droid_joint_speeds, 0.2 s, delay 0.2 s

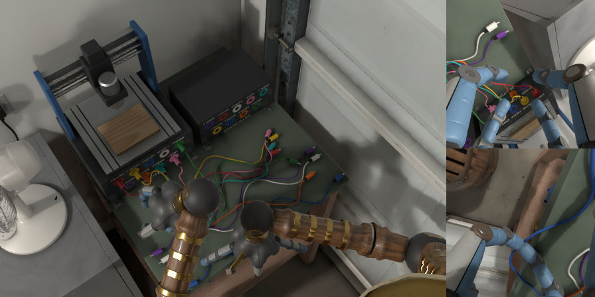R joints 62 35 -99 110 35 -101 74, 538 -160 819, 0 1 -100, 88 -47 0, 0, tips 0 -7 163, 141 0 162, 0 9 163, -141 0 162. L joints 7 36 -52 100 -1 -113 -35, 724 16 1011, 44 25 -86, -29 95 13, 61, tips 0 40 179, 41 0 179, 0 -40 179, -41 0 179. Torso joints 450. Base. Camera 158 167 2301, 42 -27 -87, -58 -81 -3

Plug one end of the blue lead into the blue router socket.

[-0.07, 0.05, 0.18, 0.17, 0.10, -0.22, 0.04, 1.00, 0.000, 0.000, 0.000, -0.017, 0.000, 0.013, 0.000, 0.000, 0.000, 0.011, 0.000, 0.007, 0.00, 0.00, 0.00, 0.00, 0.00, 0.00, 0.00, 0.69, 0.000, 0.000, 0.000, 0.000, 0.000, 0.000, 0.000, 0.000, 0.000, 0.000, 0.000, 0.000, 0.000, 0.000, 0.000, 0.00]
